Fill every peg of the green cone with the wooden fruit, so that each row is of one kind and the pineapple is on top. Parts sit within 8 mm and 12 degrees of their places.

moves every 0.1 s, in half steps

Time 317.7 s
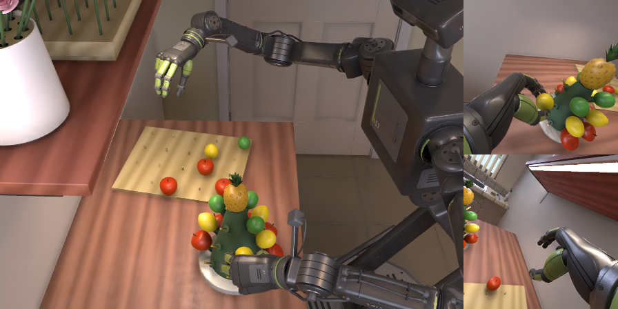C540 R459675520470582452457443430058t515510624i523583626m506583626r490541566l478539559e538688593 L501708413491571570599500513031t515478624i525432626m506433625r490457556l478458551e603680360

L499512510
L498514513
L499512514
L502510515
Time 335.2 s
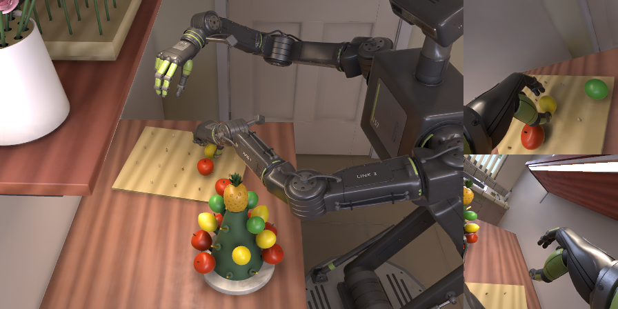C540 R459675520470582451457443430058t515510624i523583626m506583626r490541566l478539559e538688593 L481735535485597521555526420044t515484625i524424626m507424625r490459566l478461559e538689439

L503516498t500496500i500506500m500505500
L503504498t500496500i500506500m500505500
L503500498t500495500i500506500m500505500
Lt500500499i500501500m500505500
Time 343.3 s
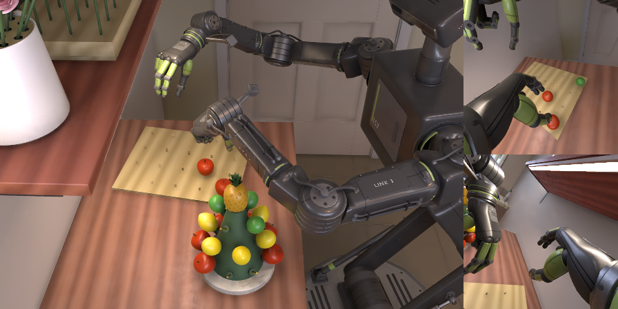C540 R459675520470582451457443430058t515510624i523583626m506583626r490541566l478539559e538688594 L490702505521596519567500426053t515487624i524420626m506420626r490460566l479461559e539672417

L537544592491508512500
L539548591489508513500
L540550590490508515500
L541552587490508515500
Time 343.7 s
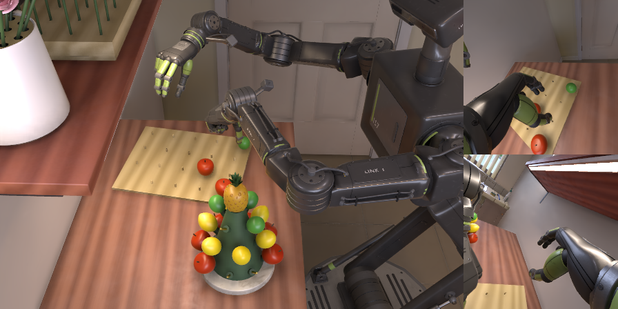C540 R459675520470582451457443430058t515510624i523583626m506583626r490541566l478539559e538688593 L497713526512599510562500421053t515487624i524420626m506420626r490460566l479461559e536673431

L537550581490508515500e499506575
L532546569489508513500e503504571
L529542555493506511500e504508561
L525538546493504509500
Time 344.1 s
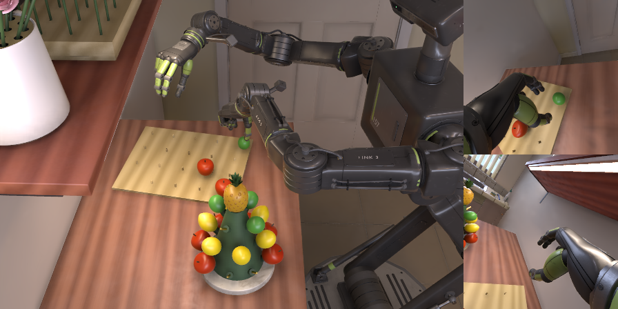C540 R459675521470582451457443430058t515510624i523583626m506583626r490541566l478539559e538688593 L504724541503600502557500418053t515487624i524420626m506420626r490460566l479461559e536675446

L516528530497502507500
L512522516
L505514504499500503500
L503504501
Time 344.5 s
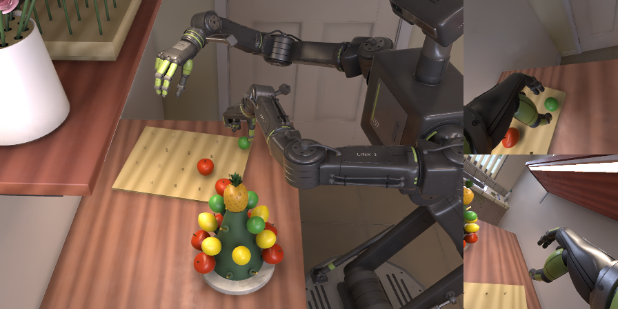C540 R459675520470582451457443430058t515510624i523583626m506583626r490541566l478539559e538688593 L505730546500600500556500417053t515487624i524420626m506420626r490460566l479461559e537677451

L503500498500500500500
L503498498
hold
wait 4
L502498496
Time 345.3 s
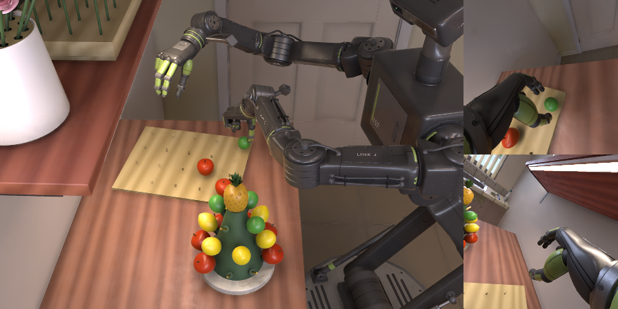C540 R459675520470582451457443430058t515510624i523583626m506583626r490541566l478539559e538688593 L505730546500600500556500417053t515487624i524420626m506420626r490460566l479461559e537677451

hold
hold
hold
L503510498t500495500i500506500m500505500e503518501
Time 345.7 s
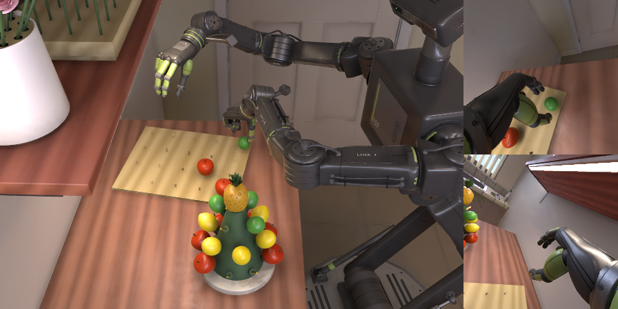C540 R459675520470582451457443430058t515510624i523583626m506583626r490541566l478539559e538688593 L505730546500600500556500417053t515487624i524420626m506420626r490460566l479461559e537677451

L504524500e505534504
L504530500t500495500i500506500m500505500e506536506
L504528500t500496500i500506500m500506500
L503522498t500496500i500507500m500505500
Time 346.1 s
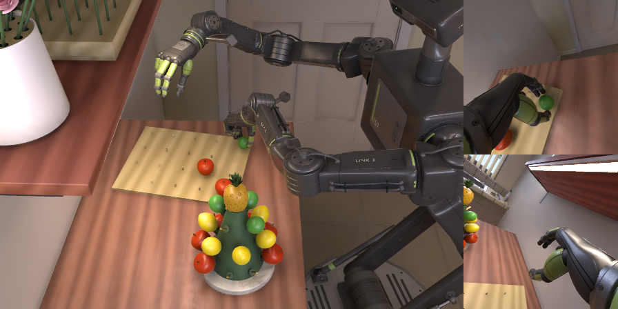C540 R459675520470582451457443430058t515510624i523583626m506583626r490541566l478539559e538688593 L506737546500600500556500417039t515481625i524428626m506427626r490460566l479461559e538683451

L503514498t500496500i500507500m500506500
L503506498t500496500i500507500m500506500
Lt499500500i500502500m500506500
Lm500506500
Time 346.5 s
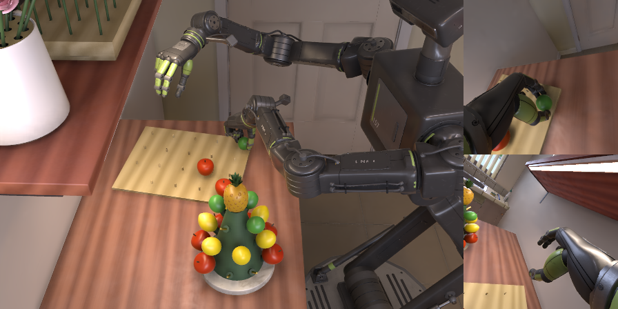C540 R459675520470582451457443430058t515510624i523583626m506583626r490541566l478539559e538688593 L506738546500600500556500417033t515481625i524433626m506433626r490460566l479461559e538685451

Lt500497499i499504499m500501499
Lt501488498i499508498m500503498r500500499l500500499
L502494499t502483497i499510498m500505498r500500497l501500497
L502478499i499509498
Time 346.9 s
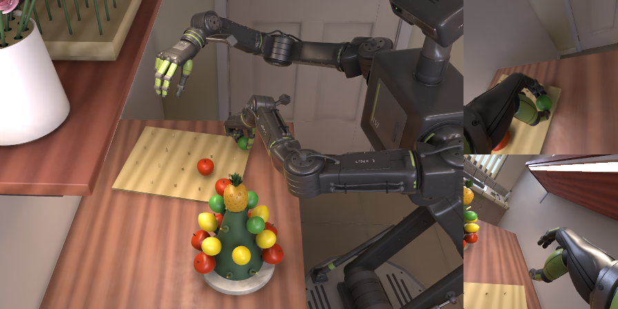C540 R459675520470582451457443430058t515510624i523583626m506583626r490541566l478539559e538688593 L506738546500600500556500417030t515479624i524434626m507434625r490460564l479461558e538684451

L502458496m500506498r500500497l501499497
L496444486t502484497i498509497r500500497l501500497
L488434472i498510497l500500498e491460482
L476432449501498497500r500500497l500500498e491456461
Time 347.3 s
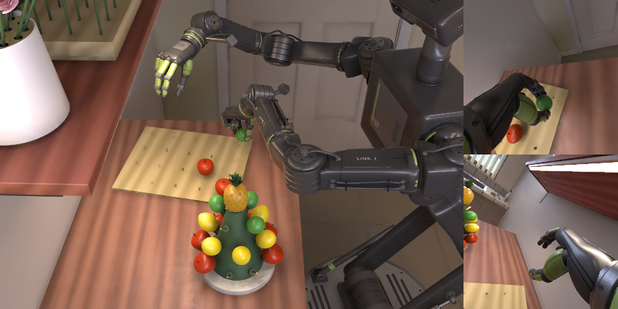C540 R459675520470582451457443430058t515510624i523583626m506583626r490541566l478539559e538688593 L504726542500600500557500417030t515479625i524435626m507435625r490460561l479461555e537679448

L469434430503494493500t502483496m499506498r500500497l500500498e492464444
L464442417504490488500t502482496l500499498e495478438
L461446412506488482500r500499498l500499498e497482441
L460450407506486480500t502481496i498511497r500499498
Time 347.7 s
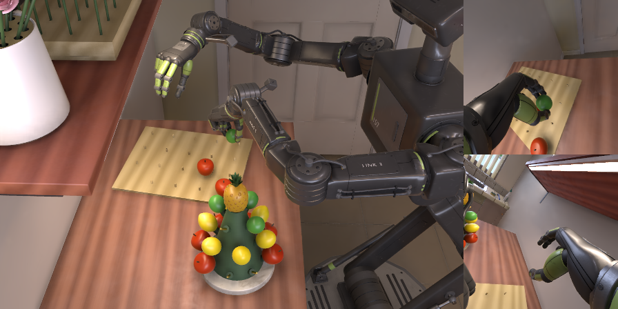C540 R459675520470582451457443430058t515510624i523583626m506583626r490541566l478539559e538688593 L496714524510599504563497422029t515479624i524434626m506435625r490460558l479460552e536672434

L462454406506484480500m500507498l500499499
L463456403506484480500
L466462401506486482500m500507497r499499499l500499499
L467464399506486482500t502480495i499512496
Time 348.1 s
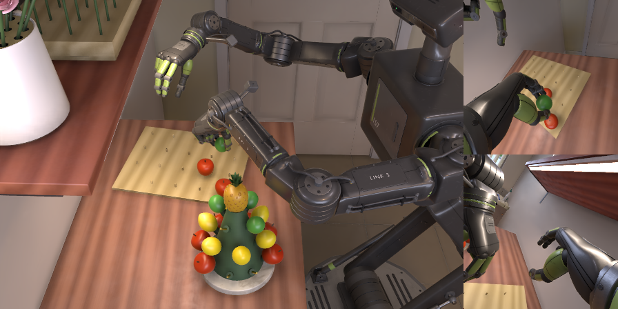C540 R459675520470582451457443430058t515510624i523583626m506583626r490541566l478539559e538688593 L488705504523597511570492429029t515479624i524434626m506435625r490459557l478459551e538671421

L470466399506484482500r500498499
L472466395507484484500
L474468394507486484500
L475472393507486484500
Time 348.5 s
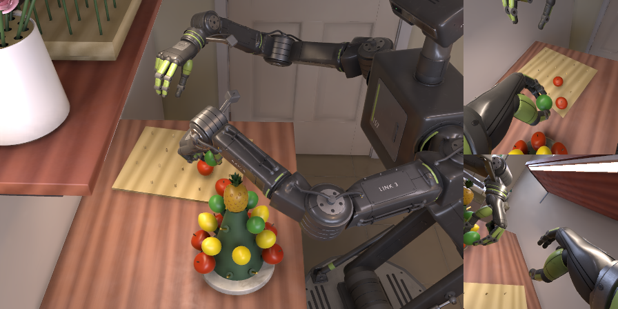C540 R459675520470582451457443430058t515510624i523583626m506583626r490541566l478539559e538688594 L482698482533592520577486437029t515479624i525435626m506435625r490457556l478458551e541671410

L478474394508484486500
L482476392508484486500
L486478392508486486500
L490480390509484488500e516492465
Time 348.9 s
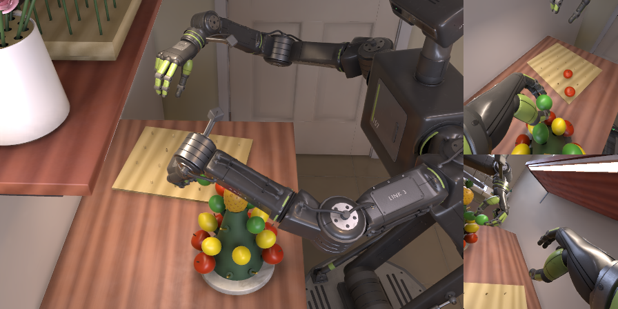C540 R459675520470582451457443430058t515510624i523583626m506583626r490541566l478539559e538688594 L479693459540587530582482446029t515479624i525435626m506435625r490457556l478458551e545670402

Re499500498 L491482389511484487500e519490465
L498486389511484487500
L504492390512482486500
L510494401513482487500
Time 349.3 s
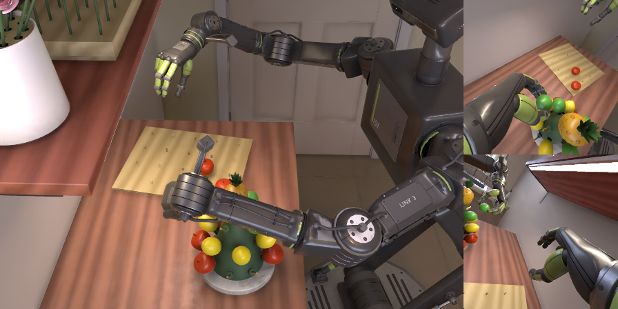C540 R459675520470582451457443430058t515510624i523583626m506583626r490541566l478539559e538688594 L478691436543579543586478455029t515479624i525435626m506435625r490457556l478458551e549669394

L515500409514482489500
L518504426513484490500
L523508442511486491500
L522514470509492495500
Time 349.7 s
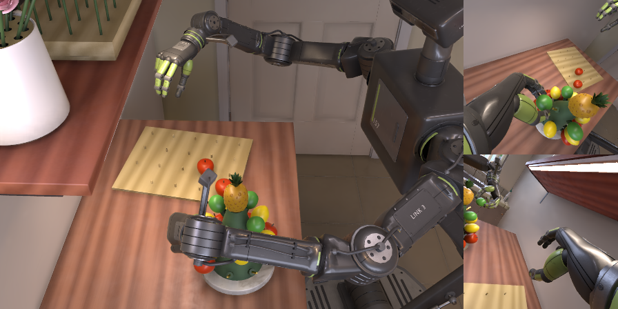C540 R459675520470582451457443430058t515510624i523583626m506583626r490541566l478539559e538688594 L482692421543571555589476463029t515479624i525435626m506435625r490457556l478458551e555672386

L517516494
L512510504
L508502505
L505500504
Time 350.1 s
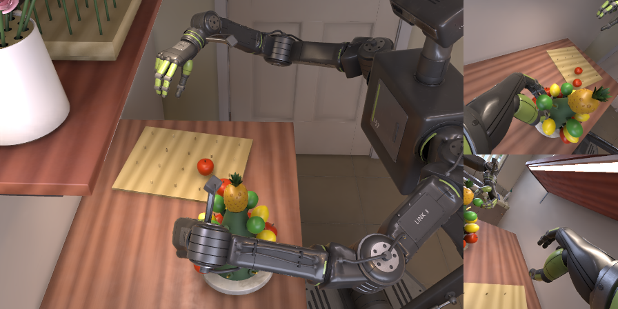C540 R459675520470582452457443430058t515510624i523583626m506583626r490541566l478539559e538688594 L484694422543571556589476462029t515479624i525435626m506435625r490457556l478458551e558675384

hold
hold
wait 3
L504498502
hold
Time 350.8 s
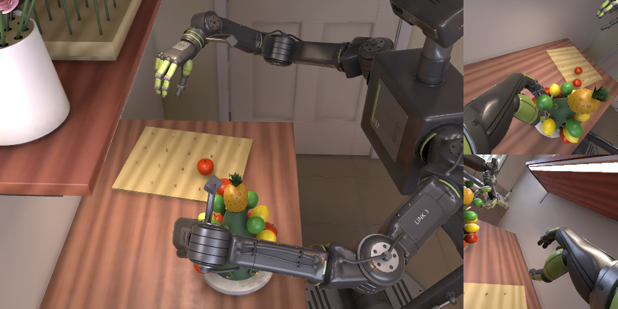C540 R459675520470582452457443430058t515510624i523583626m506583626r490541566l478539559e538688594 L484694422543571556589476462029t515479624i525435626m506435625r490457556l478458551e558675384

L503498501
hold
hold
L506504506
L509510511e504502495
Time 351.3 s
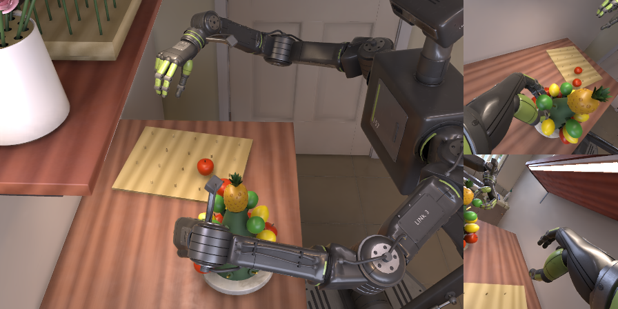C540 R459675520470582452457443430058t515510624i523583626m506583626r490541566l478539559e538688594 L484695423543571556589476462029t515479624i525435626m506435625r490457556l478458551e558676383

L512512512
L511510510
L511510510
L511510510
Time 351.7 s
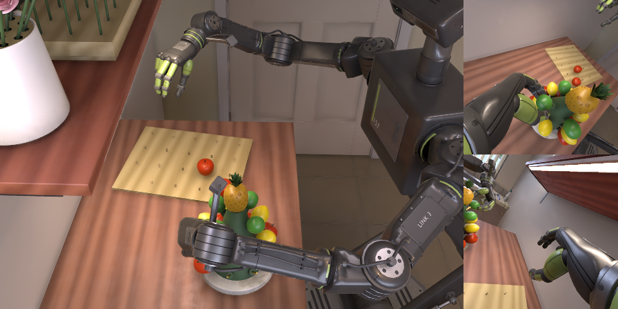C540 R459675520470582452457443430058t515510624i523583626m506583626r490541566l478539559e538688594 L486698425543571556589476462029t515479624i525435626m506435625r490457556l478458551e560677381

L511512510
L512512512
L512512512
L511510510
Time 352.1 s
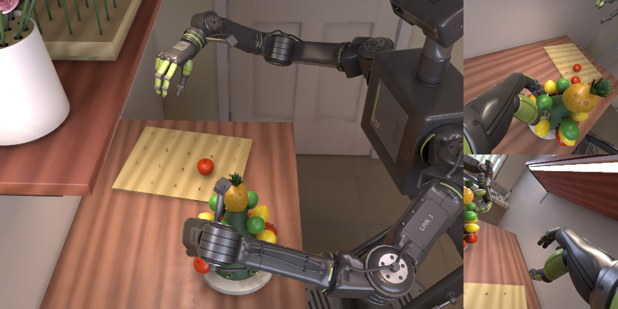C540 R459675520470582452457443430058t515510624i523583626m506583626r490541566l478539559e538688594 L488701427543571556589476462029t515479624i525435626m506435625r490457556l478458551e562679380

L506506506
L504500502t503480495i497513496m500506498
hold
hold
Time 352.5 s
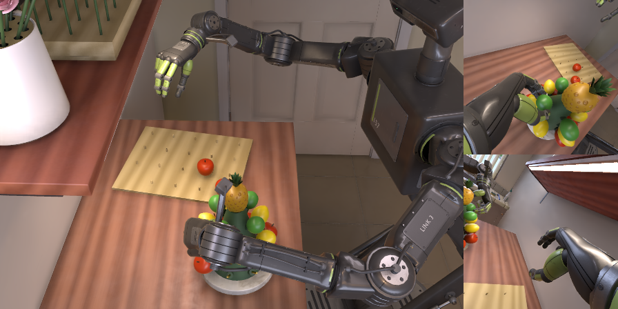C540 R459675520470582452457443430058t515510624i523583626m506583626r490541566l478539559e538688594 L488702428543571556589476462029t515479624i524434626m506435625r490457556l478458551e562680380

Lt502485497i498510498m500505499
L502496499t500495499i500503499m500502499
L501496497t500501500i500499500m500499500
L501494497t500503500i500497500m500497500
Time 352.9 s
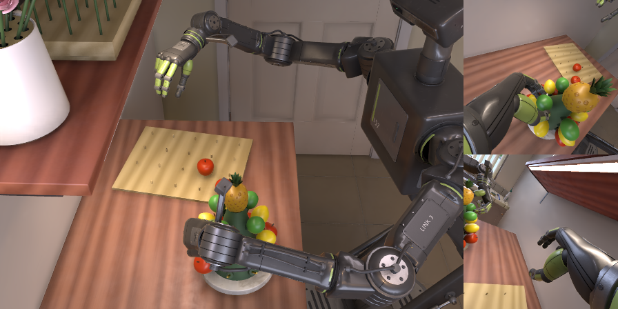C540 R459675520470582451457443430058t515510624i523583626m506583626r490541566l478539559e538688594 L488702428543571556589476462032t515480624i524433626m506434625r490457556l478458551e562680380

L499494498t500505500i500495500m500495500
L498492497t500516499i500483499m500480499r500500503l500501504
L494484490t500513500i500482499m500482500r500501504l500501503
L487472482t500508500r500502507l501502506
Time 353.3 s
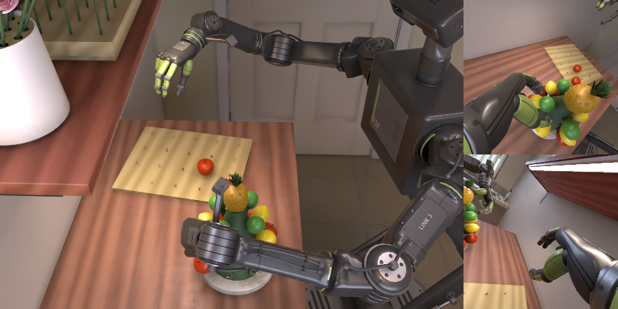C540 R459675520470582452457443430058t515510624i523583626m506583626r490541566l478539559e538688594 L487699426543571556589476462063t515494624i524416625m506416625r490458559l478459554e561679381

L475458482498502501500t500501500r499501504l500500503
L467452492495506503500t500499500i500499500r499499503l500500503
L466458530487512510500r500500502l500500502
L469472568482518516500t500499500r500500502
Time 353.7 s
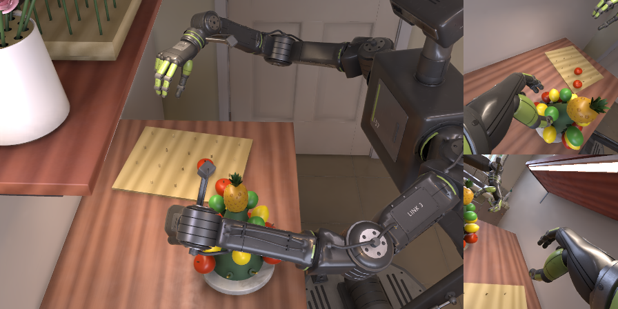C540 R459675520470582452457443430058t515510624i523583626m506583626r490541566l478539559e538688594 L479691428543576549588478458065t515493624i524413625m506414625r490458564l478460558e553672388

L477488593480518517500
Re498502497 L486500604482516516500r500501501l501500501e470484546
L491508608484514516500r500501501e474492542
L494512606486512515500e478496541
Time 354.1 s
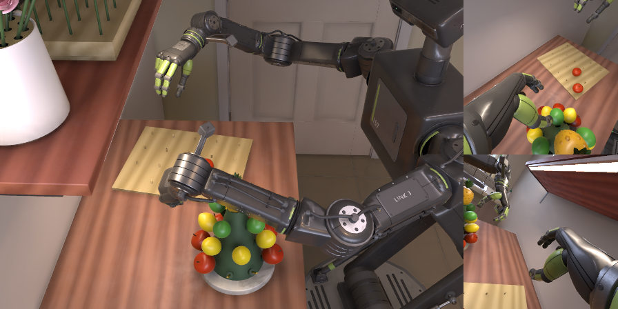C540 R459675520470582451457443430058t515510624i523583626m506583626r490541566l478539559e538688594 L475692450538586533585482450064t515493624i524414625m506414625r490459565l479460559e547668398

L497518604488508514500r500500501l500501501
L500522605489506516500r500500501
L503526606489506516500
L504526603489504516500
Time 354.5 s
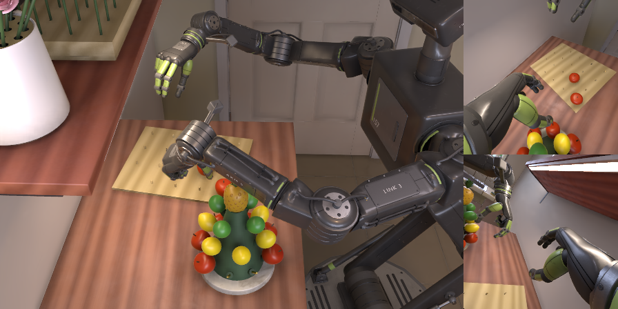C540 R459675520470582451457443430058t515510624i523583626m506583626r490541566l478539559e538687594 L474697472530593522584486448064t515493624i524414625m506414625r490460566l478461560e542669407

L505530602489502516500
L508532603487500517500e483498553
L510536602487496517500e485496556
L510538599486494520500e485498560
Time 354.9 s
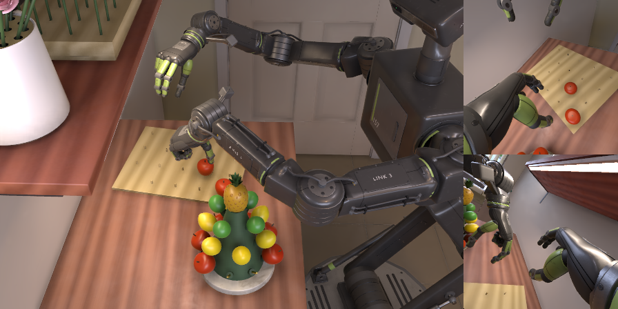C540 R459675520470582451457443430058t515510624i523583626m506583626r490541566l478539559e538687594 L474706495518598513586491450064t515493624i524414625m506414625r490460566l478461560e539669418

L512544593485494521500e486502567
L513544588485492521500
L513550576485492518500
L512550563489494516500
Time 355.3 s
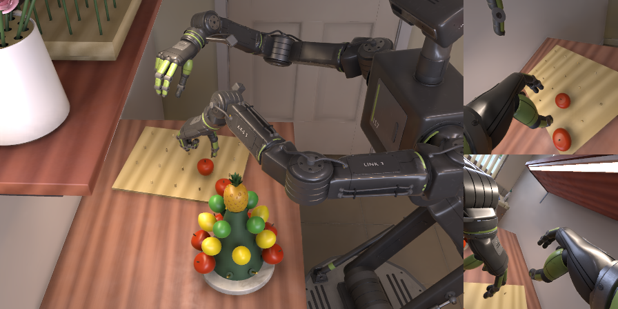C540 R459675520470582451457443430058t515510624i523583626m506583626r490541566l478539559e538688593 L476716513503600502589498455064t515493624i524414625m506414625r490460566l478461560e536670432

L511552545493496509500
L508550528498496504500
L506540513
L504530502
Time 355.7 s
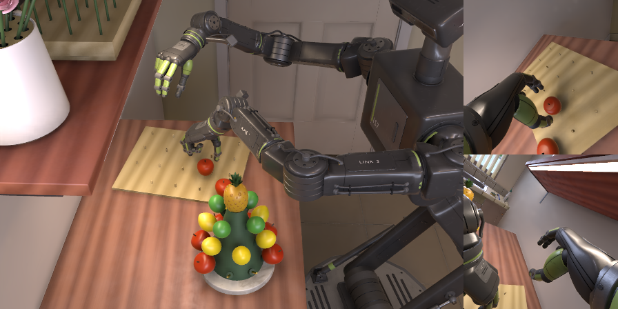C540 R459675520470582451457443430058t515510624i523583626m506583626r490541566l478539559e538688593 L476726518500600500590500457064t515493624i524414625m506414625r490460566l478461560e536675440

L503516498
L503506498
hold
hold
hold
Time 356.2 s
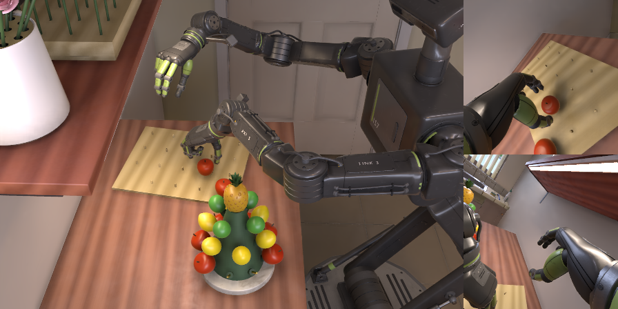C540 R459675520470582451457443430058t515510624i523583626m506583626r490541566l478539559e538688593 L477728518500600500590500457064t515493624i524414625m506414625r490460566l478461560e536676440

hold
hold
L501496495
hold
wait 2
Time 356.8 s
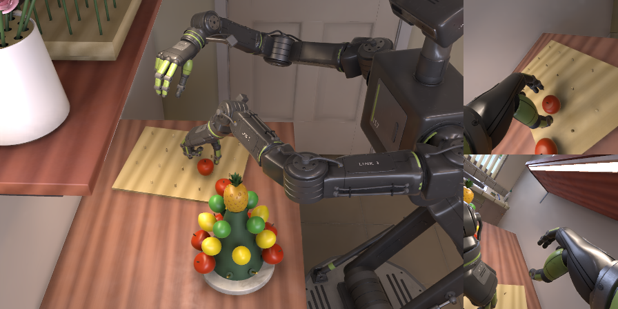C540 R459675520470582451457443430058t515510624i523583626m506583626r490541566l478539559e538688593 L476728518500600500590500457064t515493624i524414625m506414625r490460566l478461560e536676439

L503512498t500495500i500506500m500505500e500502504
L502526496
L502530496t500495500i500506500m500505500
L503528498t500496500i500505500m500505500
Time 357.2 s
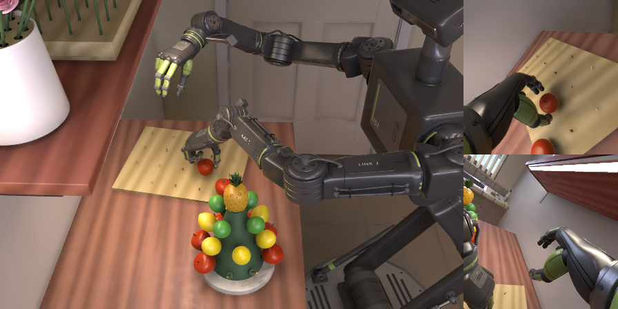C540 R459675520470582451457443430058t515510624i523583626m506583626r490541566l478539559e538688593 L476733518500600500590500457055t515488624i524419625m506418625r490460566l478461560e536678440

L503522498t500496500i500505500m500505500
L503516498t500496500i500505500m500505500
Lt500496500i500505500m500505500
L502500499t500496500i500505500m500505500
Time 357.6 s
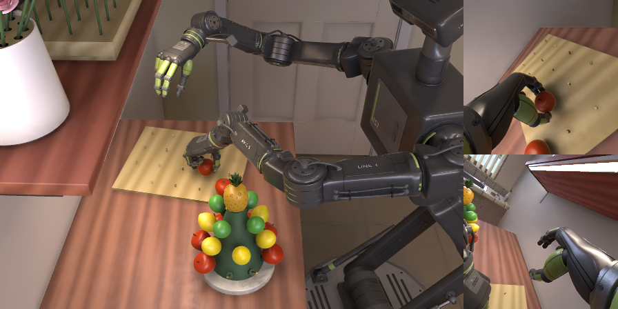C540 R459675520470582451457443430058t515510624i523583626m506583626r490541566l478539559e538688593 L476737518500600500590500457045t515484624i524425625m506424625r490460566l478461560e537680440

Lt500501500i500499500m500505500
Lm500505500
Lt500496500i499502500m500501500
L503494498t501487498i499507499m500504498r500500498l500499498
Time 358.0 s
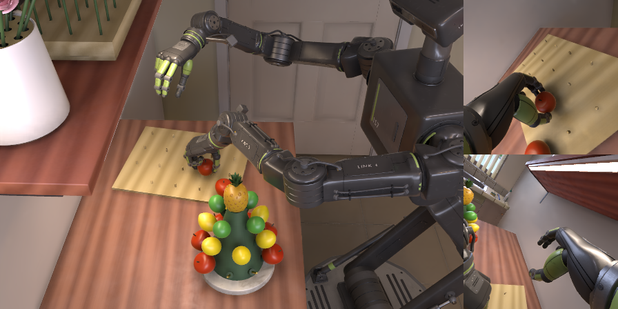C540 R459675520470582451457443430058t515510624i523583626m506583626r490541566l478539559e538688593 L476737518500600500590500457044t515486624i524425625m506428626r490460566l478461560e537680440

L503478498t501480496i499510498m500507497r500500497l501500497
L501458495t501480496i499509498m500509497l501499497
L497442483i499511498r500500497l501499497
L490434468m500508498r500500497
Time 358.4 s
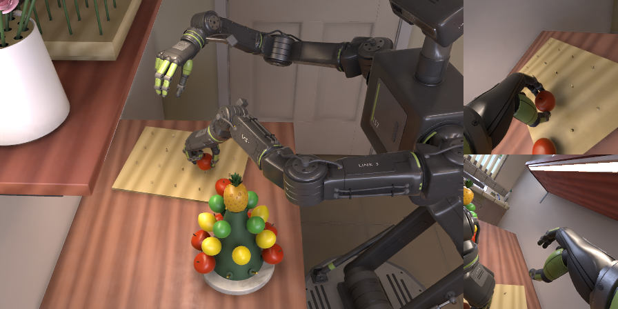C540 R459675520470582451457443430058t515510624i523583626m506583626r490541566l478539559e538688593 L476729516500600500590500457039t515481624i524426625m506429625r490460563l479460556e536677438

L483432445503496498500l500500498e498462462
L476434426508492493500t502482497r500500497l500500498
L473438413511484487500
L474444411515480482500i498511498r500499497l500499498
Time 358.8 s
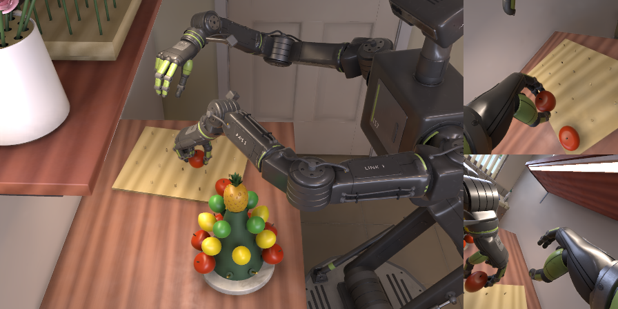C540 R459675520470582451457443430058t515510624i523583626m506583626r490541566l478539559e538688593 L471716502505600505593497463039t514482624i525426625m506429625r490460559l479460554e537670428

L477452407517476482500
L478458406517476482500
L481462402517476482500r500499498l500499498
Re499498498 L483464398517476482500e514490454
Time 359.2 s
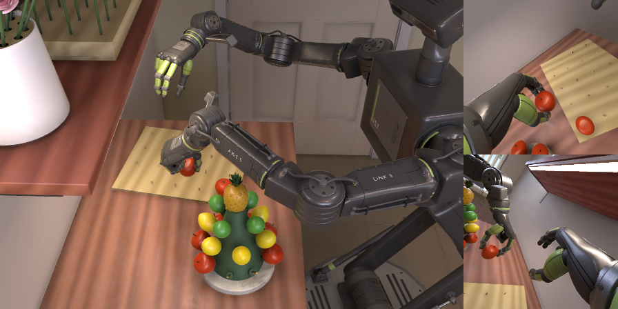C540 R459675520470582451457443430058t515510624i523583626m506583626r490541566l478539559e538688593 L466706483516597520597488479039t514482624i524426625m506429625r490459557l478459552e539669416

L486470396516476484500
L489472392516476484500t503482497r499499499
L492478390517478485500
L497480387518478487500
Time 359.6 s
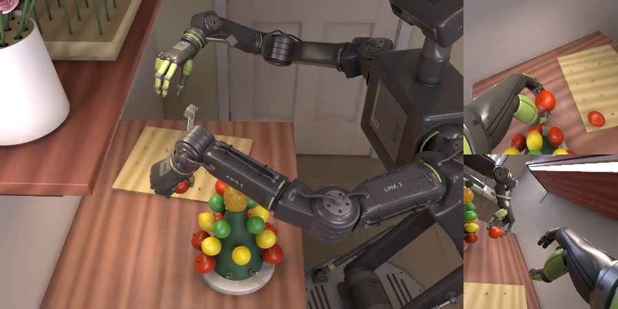C540 R459675520470582451457443430058t515510624i523583626m506583626r490541566l478539559e538688594 L464701460522591536597478494039t515482624i524426625m506429625r490458556l478458551e543668405

L505488387516478488500
L509494387517480490500e527506449
L515500389518480491500e533508445
L522508389518480491500e540518446
